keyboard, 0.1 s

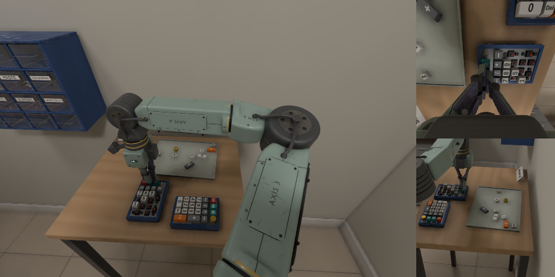R -192 457 371, 0 100 0, -5 0 -100, 0. Base. Camera 510, 0 62 78, 100 0 0

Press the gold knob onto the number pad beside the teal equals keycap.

-
